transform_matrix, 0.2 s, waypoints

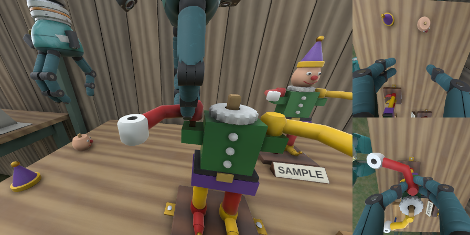R 335 90 1017, 2 0 -100, 93 36 1, 14, tips 0 -15 144, 12 12 146, -12 20 146. L 360 402 1002, 0 0 -100, 97 26 0, 60, tips 0 39 146, 12 -38 147, -12 -38 147. Base. Head 25 22. Camera 192 39 1059, 84 39 -38, 42 -91 0
right matrix: -0.362 0.932 0.015 0.335 0.932 0.362 0.002 0.090 -0.004 0.015 -1.000 1.017; gripper: 0.014; thumb: 0.000 -0.015 0.144; index: 0.012 0.012 0.146; middle: -0.012 0.020 0.146
left matrix: -0.256 0.967 0.003 0.360 0.967 0.256 -0.003 0.402 -0.004 0.002 -1.000 1.002; gripper: 0.060; thumb: 0.000 0.039 0.146; index: 0.012 -0.038 0.147; middle: -0.012 -0.038 0.147
base: 0.000 0.000 0.000
head: 0.436 0.387

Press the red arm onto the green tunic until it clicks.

right matrix: -0.365 0.931 0.013 0.336 0.931 0.365 0.001 0.089 -0.004 0.012 -1.000 1.009; gripper: 0.000; thumb: 0.000 0.003 0.135; index: 0.012 -0.001 0.140; middle: -0.012 0.002 0.139
left gripper: 0.061; thumb: 0.000 0.040 0.146
head: 0.434 0.387
